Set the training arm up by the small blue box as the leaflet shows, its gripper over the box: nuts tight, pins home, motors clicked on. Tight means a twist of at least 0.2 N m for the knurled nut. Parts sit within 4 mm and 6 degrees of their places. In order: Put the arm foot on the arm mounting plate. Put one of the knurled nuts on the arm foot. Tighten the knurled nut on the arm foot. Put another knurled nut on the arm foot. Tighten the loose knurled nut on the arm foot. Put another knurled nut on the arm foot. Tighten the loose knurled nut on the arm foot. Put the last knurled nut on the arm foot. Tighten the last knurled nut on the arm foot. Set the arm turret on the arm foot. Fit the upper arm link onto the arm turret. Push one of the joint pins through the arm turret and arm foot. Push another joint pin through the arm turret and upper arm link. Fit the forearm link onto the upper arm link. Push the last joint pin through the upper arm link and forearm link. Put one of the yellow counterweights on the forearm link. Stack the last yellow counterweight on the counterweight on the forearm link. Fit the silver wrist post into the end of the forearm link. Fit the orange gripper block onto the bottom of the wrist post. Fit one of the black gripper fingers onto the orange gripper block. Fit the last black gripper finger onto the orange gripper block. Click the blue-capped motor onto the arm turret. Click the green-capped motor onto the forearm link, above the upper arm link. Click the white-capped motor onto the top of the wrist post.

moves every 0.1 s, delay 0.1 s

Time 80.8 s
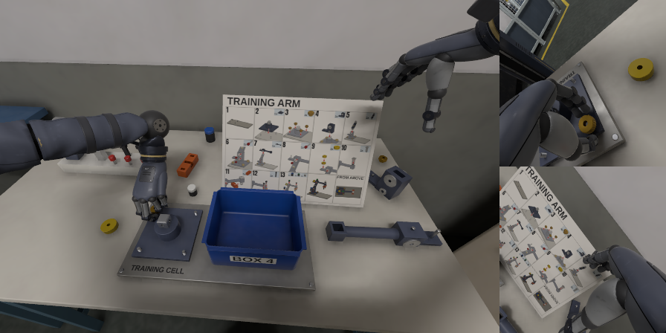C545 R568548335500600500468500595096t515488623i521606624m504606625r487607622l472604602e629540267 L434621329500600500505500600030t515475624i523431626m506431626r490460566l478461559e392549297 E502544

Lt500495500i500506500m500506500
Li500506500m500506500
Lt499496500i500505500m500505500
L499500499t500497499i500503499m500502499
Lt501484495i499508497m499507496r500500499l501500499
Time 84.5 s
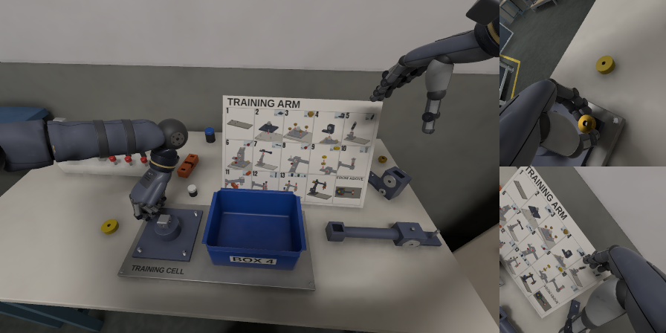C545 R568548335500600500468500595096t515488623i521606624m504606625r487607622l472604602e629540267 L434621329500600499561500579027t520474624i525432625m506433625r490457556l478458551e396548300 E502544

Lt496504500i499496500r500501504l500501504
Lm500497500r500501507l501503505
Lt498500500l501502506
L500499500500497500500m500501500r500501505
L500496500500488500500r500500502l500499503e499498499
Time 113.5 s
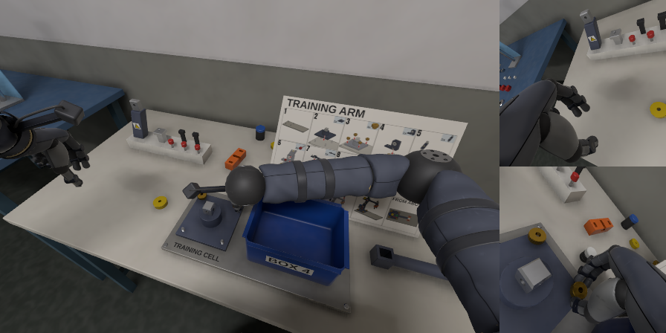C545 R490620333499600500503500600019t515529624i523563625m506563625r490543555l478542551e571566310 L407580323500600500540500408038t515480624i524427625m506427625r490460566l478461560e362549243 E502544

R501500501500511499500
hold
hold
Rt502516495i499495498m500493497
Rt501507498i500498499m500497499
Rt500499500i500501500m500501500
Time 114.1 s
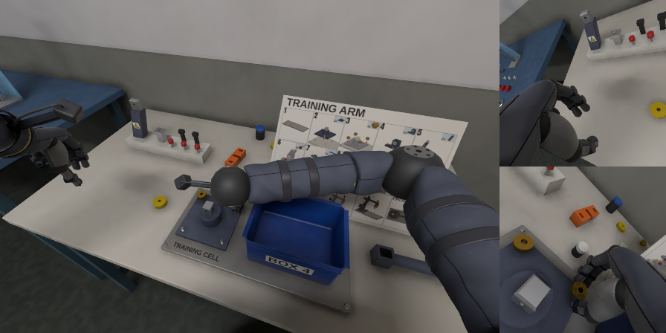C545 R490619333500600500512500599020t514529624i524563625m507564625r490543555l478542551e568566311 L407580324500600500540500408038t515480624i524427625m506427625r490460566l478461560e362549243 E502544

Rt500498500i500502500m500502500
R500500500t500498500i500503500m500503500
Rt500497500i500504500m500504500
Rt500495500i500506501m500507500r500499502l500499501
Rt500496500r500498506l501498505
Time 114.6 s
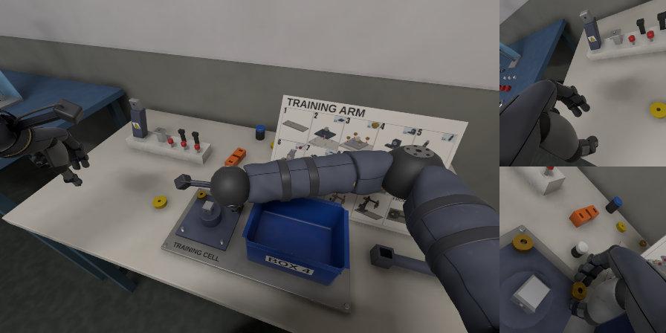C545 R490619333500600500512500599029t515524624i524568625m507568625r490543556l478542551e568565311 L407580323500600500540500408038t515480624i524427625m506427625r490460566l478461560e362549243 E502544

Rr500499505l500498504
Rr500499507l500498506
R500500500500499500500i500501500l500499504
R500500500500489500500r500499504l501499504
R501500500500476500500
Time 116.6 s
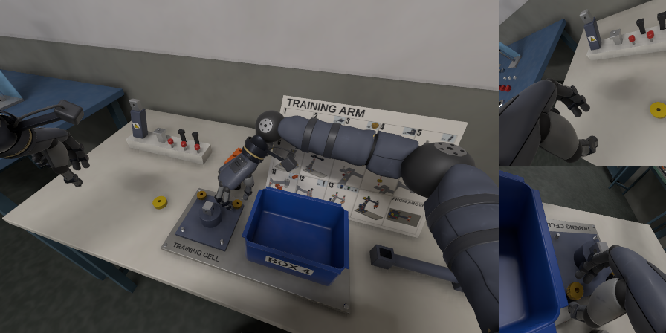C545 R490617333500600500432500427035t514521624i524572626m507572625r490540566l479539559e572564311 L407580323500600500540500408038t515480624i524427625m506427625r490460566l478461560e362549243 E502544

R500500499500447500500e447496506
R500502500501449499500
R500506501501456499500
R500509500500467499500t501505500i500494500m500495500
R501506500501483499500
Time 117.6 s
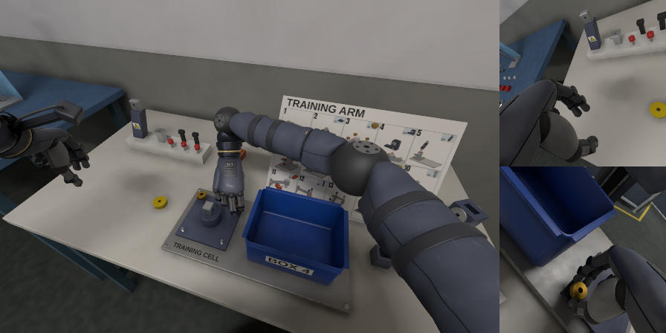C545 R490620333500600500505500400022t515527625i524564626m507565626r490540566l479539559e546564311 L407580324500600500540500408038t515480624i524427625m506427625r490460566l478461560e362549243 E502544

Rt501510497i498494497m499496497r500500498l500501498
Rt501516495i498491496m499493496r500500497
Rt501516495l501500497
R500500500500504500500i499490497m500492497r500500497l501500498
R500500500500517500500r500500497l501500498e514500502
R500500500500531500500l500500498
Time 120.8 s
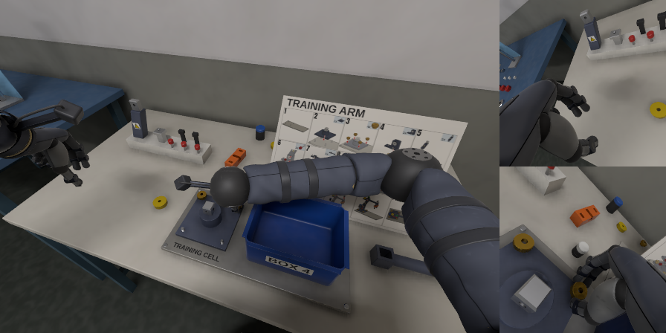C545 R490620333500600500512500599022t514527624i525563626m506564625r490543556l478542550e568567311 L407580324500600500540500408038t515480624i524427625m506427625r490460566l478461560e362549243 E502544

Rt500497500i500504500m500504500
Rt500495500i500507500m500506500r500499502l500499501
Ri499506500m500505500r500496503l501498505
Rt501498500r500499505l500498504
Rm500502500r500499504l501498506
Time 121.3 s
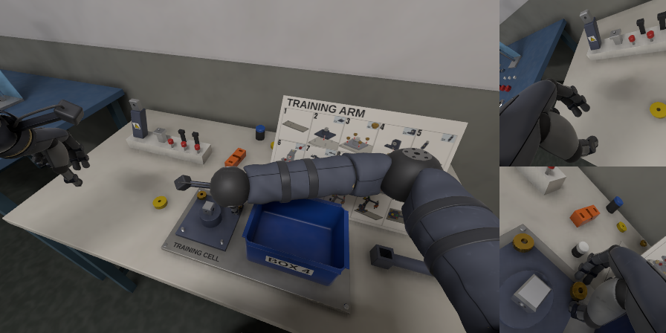C545 R490620333500600500512500599034t514522624i524571625m506571625r490540559l478540554e568567311 L407580323500600500540500408038t515480624i524427625m506427625r490460566l478461560e362549243 E502544

Rr500501505
R500500500500492500500r500499505l501499504
R500500500500479500500r500499504l500500502e518491498
R501500500500465500500r500500502
R501499500500454500500r500500501l500500501
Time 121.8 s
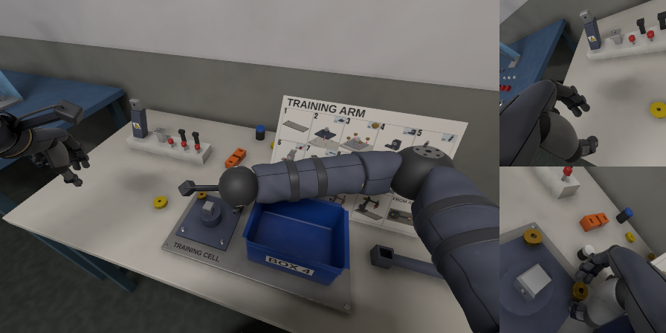C545 R490620333501600500473500596034t515522624i524571626m506572625r490540565l479539559e575564310 L407580323500600500540500408038t515480624i524427625m506427625r490460566l478461560e362549243 E502544

R501498500500451500500e536488490
R500496500500453501500
R500494500499456501500e519478494
R500495500499460501500
R500494501500463501500
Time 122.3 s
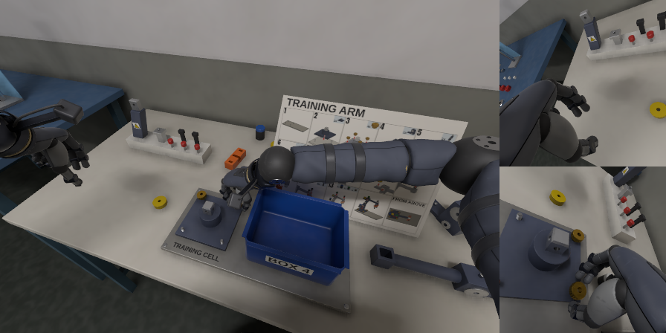C545 R490618333501600500414501551034t515522624i524571626m506572625r490540566l479539560e588555306 L407580323500600500540500408038t515480624i524427625m506427625r490460566l478461560e362549243 E502544

R500495501500465501500
R500496501500465501500
R500499500500465501500e492513503
R500500500500463500500
R500500500500458500500
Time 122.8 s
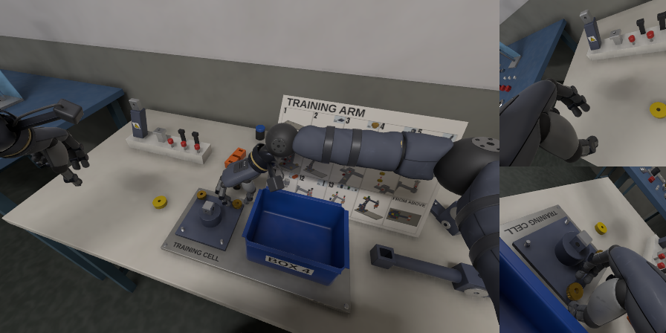C545 R490617334500600500401500487034t515522624i524571626m506572625r490540566l479539560e585560307 L407580323500600500540500408038t515480624i524427625m506427625r490460566l478461560e362549243 E502544

R499501499500452500500e465513510
R499500500500449500500
R500499500500448500500
R500501500500447499500e445497507
R500501500500448499500
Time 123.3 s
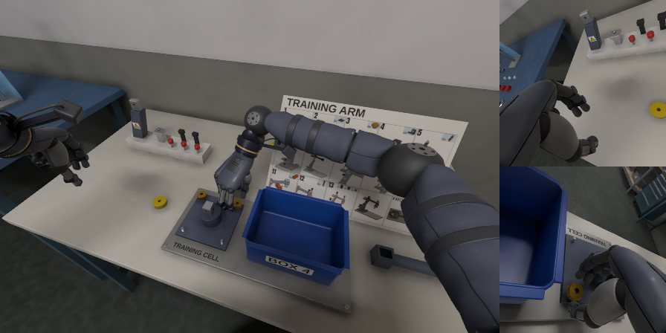C545 R490617333499600500453499412034t515522624i524571626m506572625r490540566l479539560e561564312 L407580323500600500540500408038t515480624i524427625m506427625r490460566l478461560e362549243 E502544

R500505500500455499500
R500509500501464499500t500503500i500495500m500496500
R501507500501479499500t500504500m500495500
Ri500494500m500495500
Rt500503500i500494500m500495500
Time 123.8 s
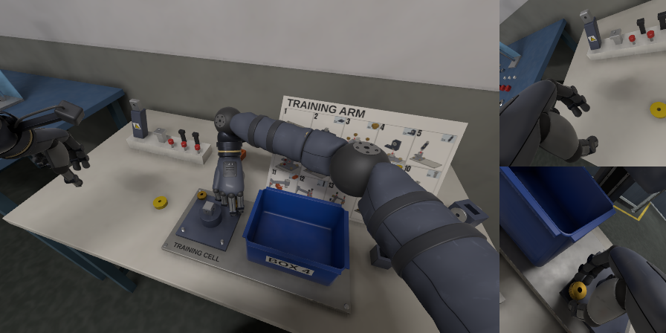C545 R490620333499600499505499400026t515525624i524566626m506568625r490540566l479539560e546564311 L407580323500600500540500408038t515480624i524427625m506427625r490460566l478461560e362549243 E502544

Rt500503500i500494500m500495500
Ri500499500m500495500
Rt500499500i500498499m500499499
Rt500506498i499495498m500497498r500500499l500500499
Rt501512497i499491497m500494497r500500497l501500497
hold
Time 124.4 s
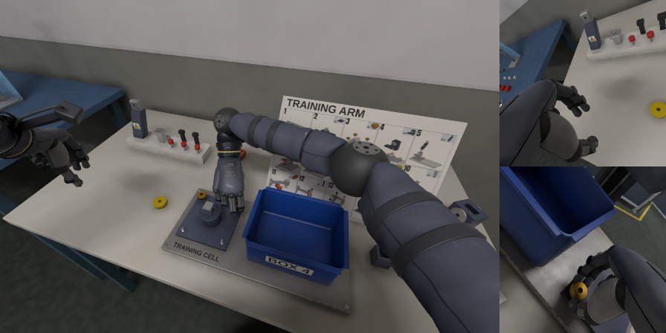C545 R490620333500600500505500400021t516528624i524563625m507564625r490540564l479539558e546564311 L407580323500600500540500408038t515480624i524427625m506427625r490460566l478461560e362549243 E502544

R500500501500502500500t501511498m499493498r500500497
R500500501500514500500t500512497i498491498r500500497l501500497e512500501
R500500500500528500500t501513497
R501500500501541500500t501514496i498490497m500493497r500500497e543502501
R500501501501549500500r500500497l500500498
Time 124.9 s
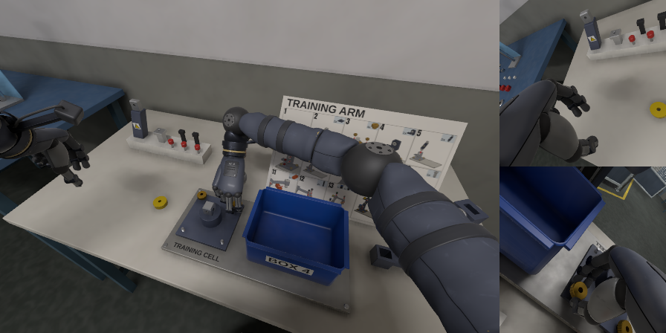C545 R490620333501600500467501406019t515529624i524563626m506564625r491540560l480539555e556565312 L407580323500600500540500408038t515480624i524427625m506427625r490460566l478461560e362549243 E502544

R500500501500552501500
R501500501500553501500r499501498l500501498e554500491
R501500501500552501500
R500500501500550501500e540486490
R500500501500544501500t503514496r500501499l500501499e528476493
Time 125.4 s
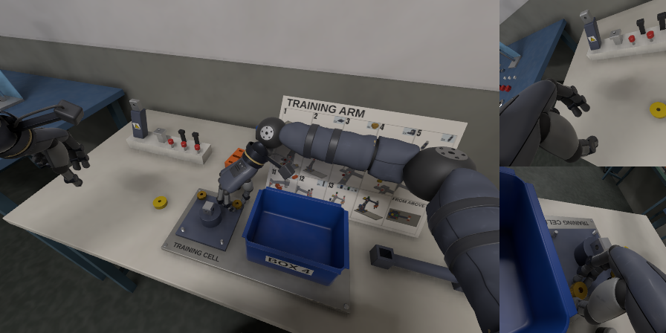C545 R490620333501600500402501482019t514529624i525562625m506563625r490541558l479540552e582563308 L407580324500600500540500408038t515480624i524427625m506427625r490460566l478461560e362549243 E502544

R501500501501537501500
R501500501501534500500
R501500501500533500500r500501499l500501499
R500501500500532500500e503496499
R500501500500532500500e504518498 Le500500500
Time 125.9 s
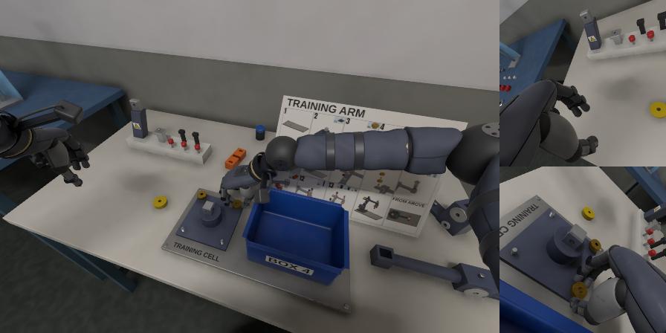C545 R490620333501600500410501544019t514528624i525562625m506563625r490542556l478541551e588552307 L407580324500600500540500408038t515480624i524427625m506427625r490460566l478461560e362549243 E502544

R500500500500536500500t503514496r499501499e500534499
R500500501500543500500e492536501
R500500501500549500500
R500500500500552500500
R500500500501550500500e462510510
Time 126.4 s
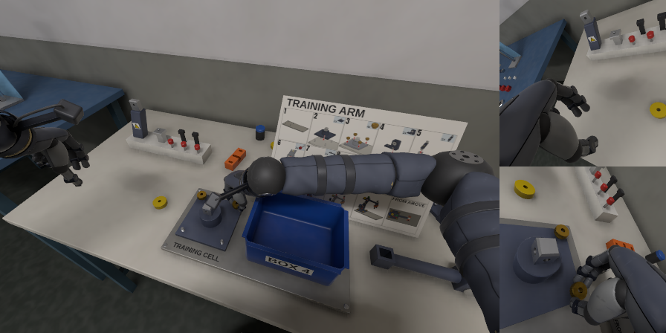C545 R490620333499600499474500597019t515528624i525562625m506563625r489543556l478542551e580567308 L407580324500600500540500408038t515480624i524427625m506427625r490460566l478461560e362549243 E502544

R500500500501543499500e462503509
R500500500500532499500e470498507
R500500500500516499500
hold
hold
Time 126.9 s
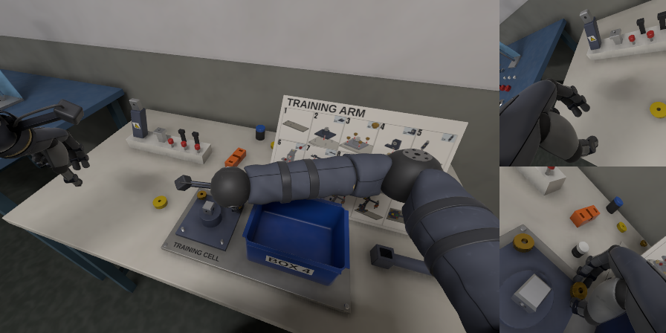C545 R490620333500600500512500599019t515528624i525562625m506563625r489543556l478542551e568567311 L407580323500600500540500408038t515480624i524427625m506427625r490460566l478461560e362549243 E502544

hold
Rt502509498i498494499m500497499
Rt500502500i500499500m500499500
Rt500499500i500501500m500501500
Rt500498500i500503500m500502500
Rt500497500i500504500m500504500
Rt500495500i500508500m500506500r500499501l500499501
Rt501495500m500506500r501497503
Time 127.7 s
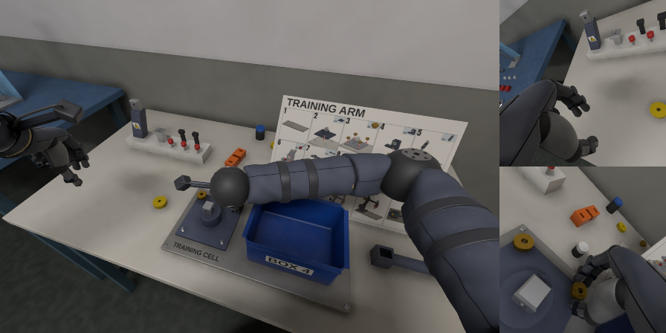C545 R490620333500600500512500599026t514525624i525566626m506566625r489543556l478542551e568567311 L407580323500600500540500408038t515480624i524427625m506427625r490460566l478461560e362549243 E502544

Rt501498500i499505500r500498506l501498505
Rr500499504l501499504
Rr500500503
R500500500500495500500r500501504l500500502
R500500500500482500500
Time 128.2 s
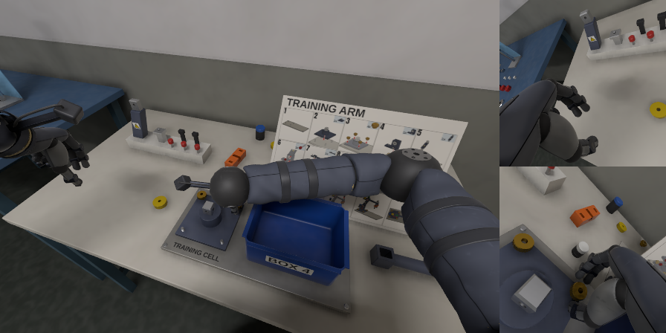C545 R490620333500600500511500599034t515522624i524572626m506571625r490540561l478540555e568567311 L407580323500600500540500408038t515480624i524427625m506427625r490460566l478461560e362549243 E502544

R501500500500467500500r500501503l500500502
R501500500499456500500r500500502l500500502e538489492
R501499500499451501500
R500496500500451501500l500500502e533486490
R500495499500454501500l501500501e523477493
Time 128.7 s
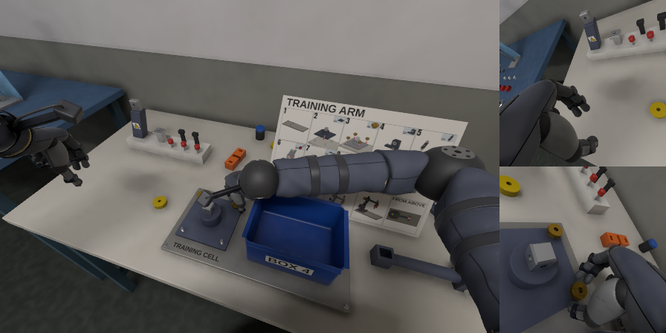C545 R490620333501600499443501582034t515522624i524572626m506572625r490541566l478539558e586562307 L407580324500600500540500408038t515480624i524427625m506427625r490460566l478461560e362549243 E502544

R500494500500459501500
R500494501500463501500
R500495501500464501500
R500497501500464501500
R500499500499464501500e489513504
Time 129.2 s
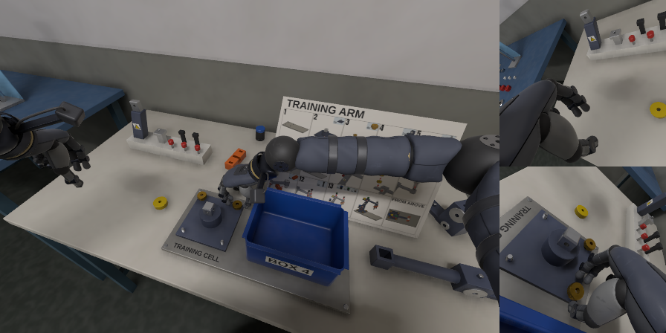C545 R490618333501600500402500522034t515522624i524572626m506572625r490541566l479540559e588558306 L407581323500600500540500408038t515480624i524427625m506427625r490460566l478461560e362549243 E502544

R500500500500462500500
R499500500500457500500
R499500500500452500500
R500500500500449500500e455506512
R500500500500448500500
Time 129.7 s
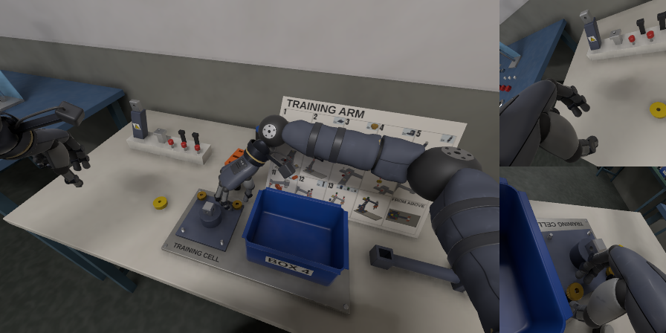C545 R490618333500600500417500445034t515522624i524572626m506572625r490541566l479540559e573565310 L407581323500600500540500408038t515480624i524427625m506427625r490460566l478461560e362549243 E502544

R500499500500447500500
R500500500501448499500e444493505
R500505500501455499500
R500509500501464499500t500503500i500495499m500496500
R501508500501479499500t500504500i500494499
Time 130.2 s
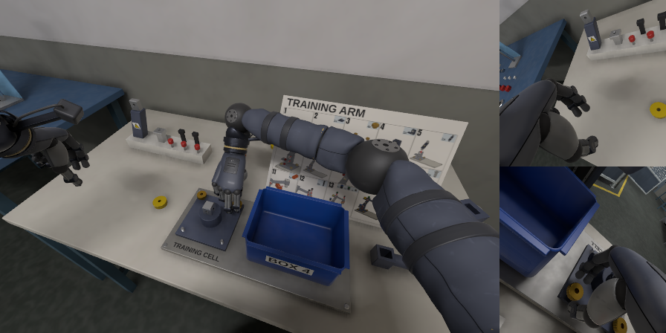C545 R490619333499600499493499400034t515522624i524572626m506571625r490541566l479540559e548564312 L407580324500600500540500408038t515480624i524427625m506427625r490460566l478461560e362549243 E502544

Ri500495500m500496500
Rt500504500i500497500m500496500
Ri500497500m500496500
R500500500500500499500t500503500i500496500m500496500
Rt500499500i500496500m500501500
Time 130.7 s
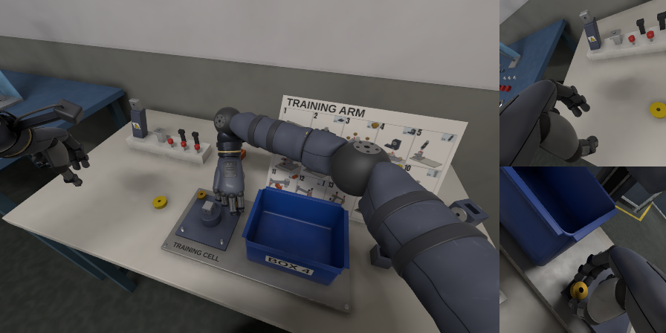C545 R490620333500600500505500400023t515527624i524565625m506566625r490541566l479540559e546564311 L407580323500600500540500408038t515480624i524427625m506427625r490460566l478461560e362549243 E502544

Rt500503499i500499499m500499499
Rt500510498i499497499m500495498r500500498l500500498
Rt501512497i499496498m500494498r500500497
R500500500500503500500t501509498i499496499m500496499l501500497
R500500500500515500500t501510498i499495499m500495499r500500497
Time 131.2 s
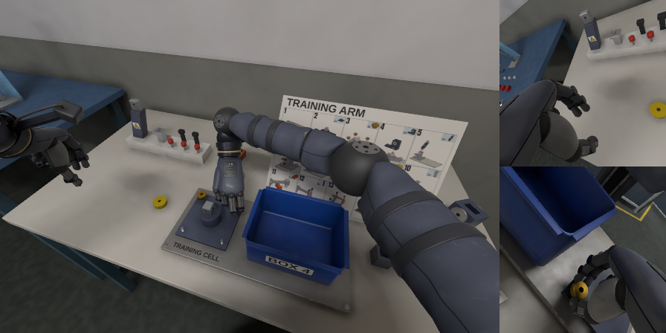C545 R490620333500600500503500400021t515529624i524565625m506565625r490541563l479540557e546564311 L407580323500600500540500408038t515480624i524427625m506427625r490460566l478461560e362549243 E502544

R500500500500528500500m500495498r500500497l501501498e527501501
R500500500500540500500i499494499m500494498l500500498
R500500500500549500500t501510497r500500497l500500498
R500500500500552501500t501512497i499494498m499493498l500500498e556503494
R500500500501552501500t501514496i499493498m499492498r500501497l500501498
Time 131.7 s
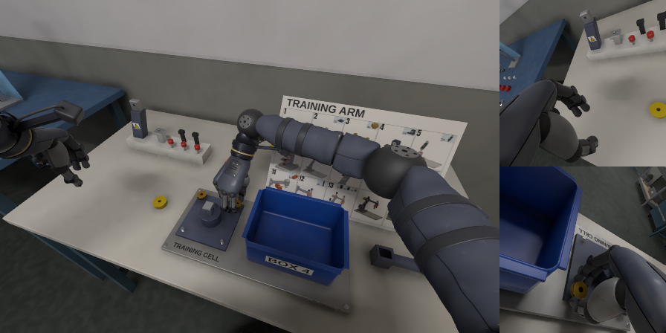C545 R490621333501600500426501433020t515529624i524564625m506565625r490540559l479540553e568566311 L407580324500600500540500408038t515480624i524427625m506427625r490460566l478461560e362549243 E502544

R500500501500552501500t501516495m499492497l500501498
R500500501500550501500r500501498e540488490
R500500501500544501500r500501498l500501499e529474493
R500500501500538501500i498492498l500501499
R500500501500535500500
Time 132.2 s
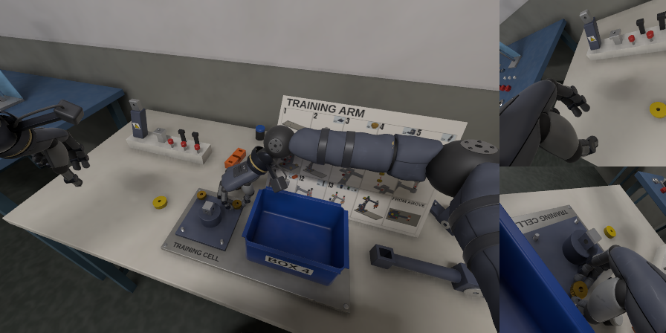C545 R490620333500600500400500510019t515530624i524564625m506564625r490542556l478542551e586557307 L407580324500600500540500408038t515480624i524427625m506427625r490460566l478461560e362549243 E502544

R500500500500533500500e503480499
R500500500500532500500e504500499
R500500500500532500500e503520498 Le500501500
R500500501500537500500e498535499
R500500501500544500500e490535501
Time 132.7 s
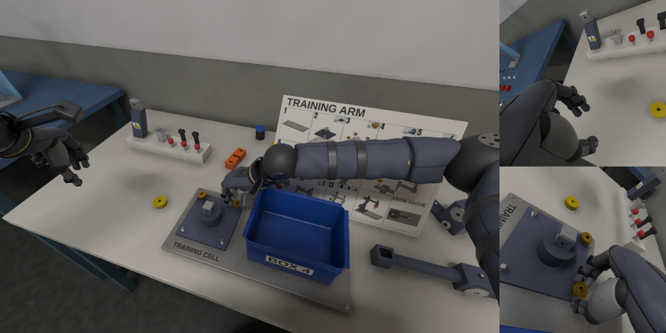C545 R490620333500600499427501568019t514530624i524564625m505564625r490542556l478542551e588560306 L407580324500600500540500408038t515480624i524427625m506427625r490460566l478461560e362549243 E502544

R500500501501550500500
R500500501501552500500
R500500501501549500500e461510510
R500500501500542499500e462500510
R500500501500530499500
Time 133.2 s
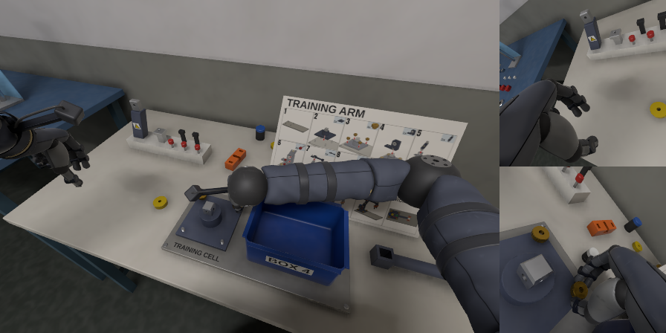C545 R490620333499600500499500600019t514529624i524564625m505564625r490542556l478542551e572569310 L407580323500600500540500408038t515480624i524427625m506427625r490460566l478461560e362549243 E502544

R500500501500515499500
Rt504515496r499501500
hold
hold
Rt501509498i499496499m500497499
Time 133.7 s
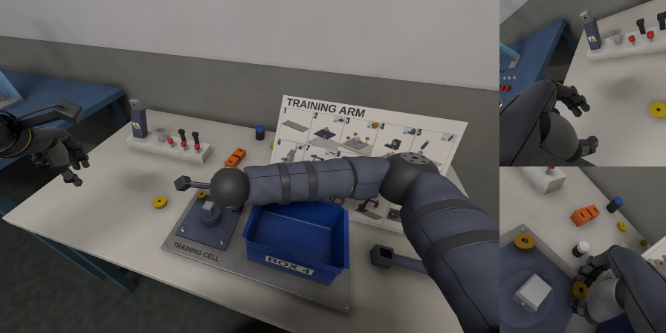C545 R490620333500600500512500599019t515529624i523563625m505563625r490543556l478542551e568569310 L407580324500600500540500408038t515480624i524427625m506427625r490460566l478461560e362549243 E502544

Rt499501500i500499500m501500500
Rt499499500i500501500m500502500r501500500
Rt500498500i500503500m500503500
Rt500497500i500504500m499504500
Rt500495500i500507500m500506500r500499502l500499501
Rr500498504l501498503
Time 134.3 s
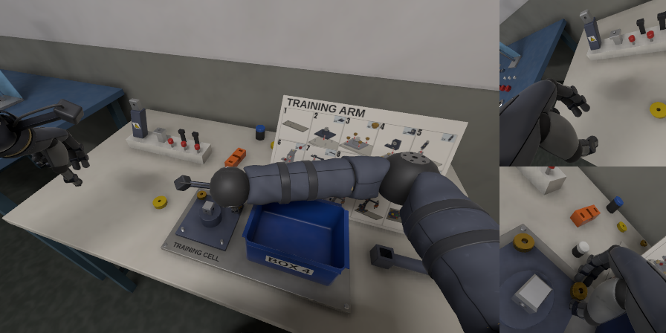C545 R490620333500600500512500599031t514523624i524569625m505569625r491542557l478541551e568569310 L407580323500600500540500408038t515480624i524427625m506427625r490460566l478461560e362549243 E502544

Rr499499503l501497504
Rt501499500r499499507l500499505
Rm501501500l500499504
R501500500500494500500
R501500500500480500500r500500502l500500502e518491498
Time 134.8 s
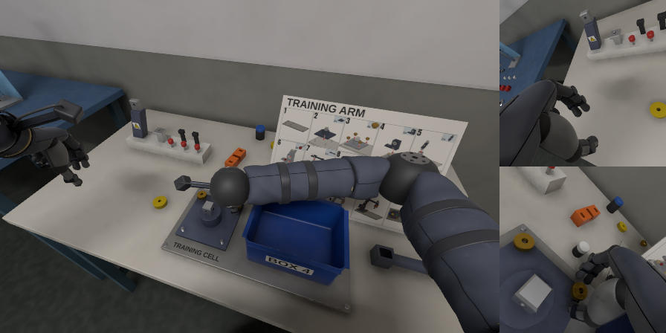C545 R490620333500600500504500600035t515521624i524572625m506572625r490540565l478539558e569569310 L407580323500600500540500408038t515480624i524427625m506427625r490460566l478461560e362549243 E502544

R500499500500466500500l501500502
R500499500500455500500r500500501
R501499499499451501500
R501497500499451501500e531483491
R500494500500454501500e522475494
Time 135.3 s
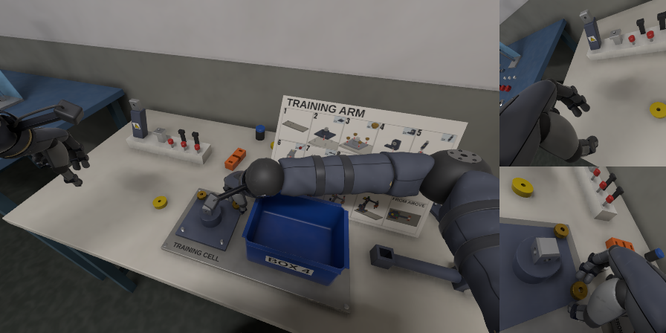C545 R490620333501600499434501575035t515521624i524572625m507572625r490540566l479539559e586562307 L407580323500600500540500408038t515480624i524427625m506427625r490460566l478461560e362549243 E502544

R500494500500459501500e513480496
R500495501500463501500
R500495501500465501500
R500497501500465501500
R499499500500464501500
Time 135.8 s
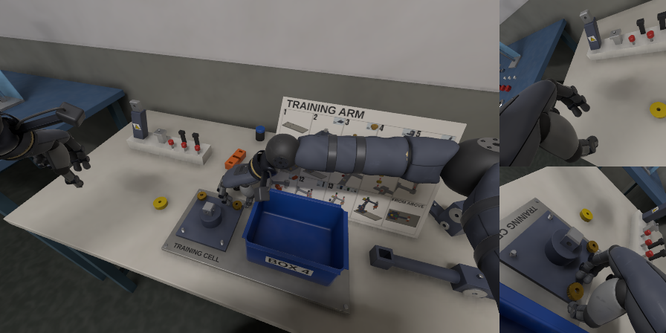C545 R490618334500600500401500514035t515521624i524572625m507572625r490540566l479539559e588559306 L407581323500600500540500408038t515480624i524427625m506427625r490460566l478461560e362549243 E502544

R500500500500461500500e483513506
R500500500500456500500
R499499500500452500500
R500500500500449500500
R500500499500447499500e448500510
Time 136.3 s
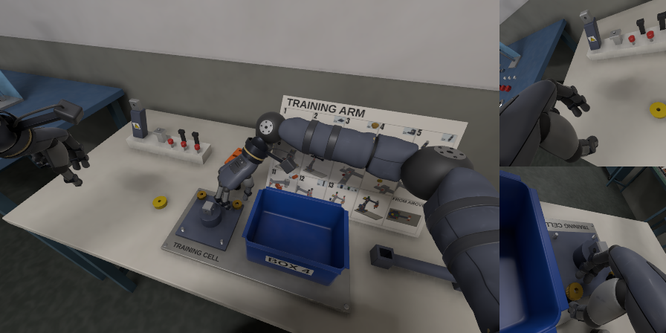C545 R490618333499600500431500428035t515521624i524572625m507572625r490540566l479539559e572565310 L407580323500600500540500408038t515480624i524427625m506427625r490460566l478461560e362549243 E502544

R500500499500447499500
R500501500500449499500
R500506500500456499500e453495500
R500509500501465499500t500505500i500495500m500496500e464494499
R501506501501481499500e480498499
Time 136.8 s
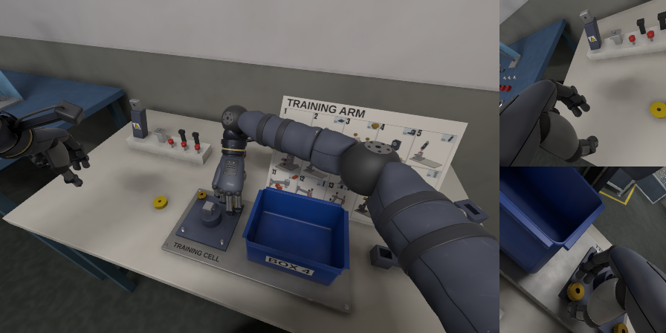C545 R490620333499600500499500400034t515522624i524571625m507571625r490540566l479539559e547563312 L407580323500600500540500408038t515480624i524427625m506427625r490460566l478461560e362549243 E502544

R501502500500494499500t500505500i500495500m500496500
Rt500504500i500495500m500496500
Rt500504500i500495500m500496500
Rt500501500i500495500m500496500
Rt500499500i500500499m500495500
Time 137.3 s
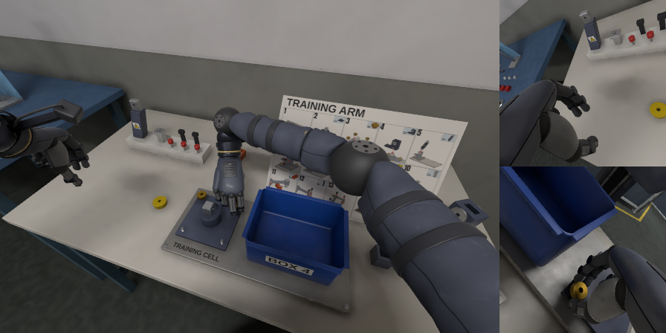C545 R490620333500600499505499400023t515527625i524564626m507565625r490540566l479539559e545563311 L407580324500600500540500408038t515480624i524427625m506427625r490460566l478461560e362549243 E502544

Rt500505499i499497499m500499500
Rt501513497i499494498m499497498r500500498l500501498
Rt501517495i499491498m499495497r500500497l500500497
R500500500500503500500t501513497i499493498m500496498
R500500500501516500500i499493498m500495498r500500497l501500498
R500500500501530500500r500500497l501501498
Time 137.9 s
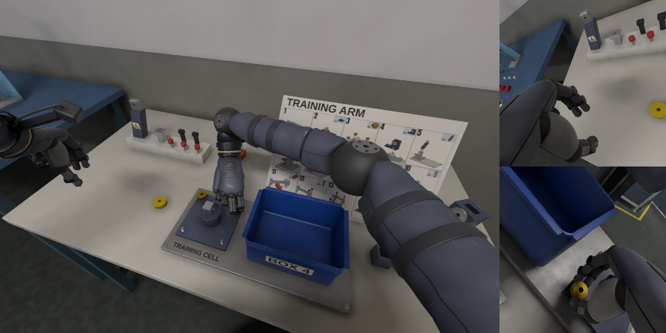C545 R490620333500600500500500400020t515529624i524564625m506565625r490540563l479539557e548564312 L407580323500600500540500408038t515480624i524427625m506427625r490460566l478461560e362549243 E502544

R500501500500542501500i499492498l501501498e543505500
R500501500500549501500t502513496m500494498r500500497l500500498
R500500500500552500500t502514496i498491498l500500498
R500500501500552500500t502516495m500493498r500501497l500500498e551500491
R500501501500552501500t502517495i498490497r500501497l500501498
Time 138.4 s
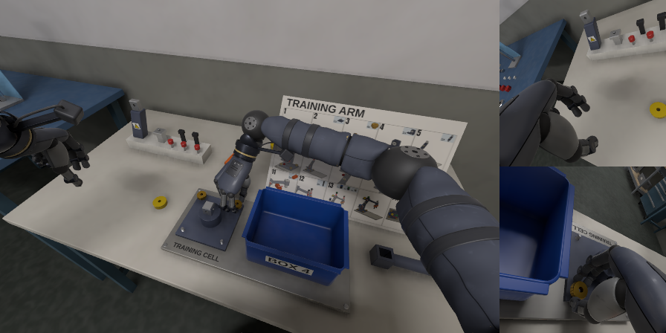C545 R490620333501600500424501434020t515529624i524564626m507565625r490540559l479540553e574566310 L407580324500600500540500408038t515480624i524427625m506427625r490460566l478461560e362549243 E502544

R500500501500550501500e540485490
R500500500500543501500r500501498l500501499e528476493
R500501501500537501500
R500500501500535500500
R500500500500534500500t501517495r500502499l500501499e506488498 Le500500501
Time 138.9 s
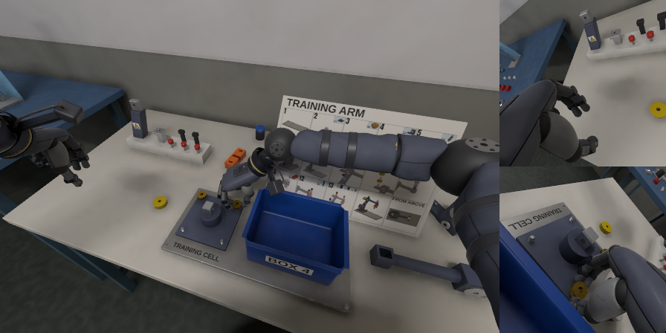C545 R490620333501600500402501518020t516529624i524563626m507564625r490542556l478541551e587555307 L407580324500600500540500408038t515480624i524427625m506427625r490460566l478461560e362549243 E502544

R500501500500534500500e505509497 Le500500499
R500501500500534500500
R500501501500538500500
R500500501500543500500
R500500501500548500500
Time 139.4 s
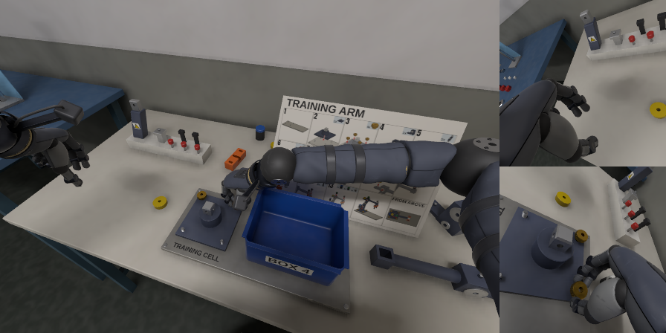C545 R490621333500600499430501571020t515529624i524563625m507564625r490544556l478542550e586560307 L407580324500600500540500408038t515480624i524427625m506427625r490460566l478461560e362549243 E502544

R500501501500551500500
R500500501501548499500
R500500501501542499500e462508508
R500500501500529499500
R500500501500513499500
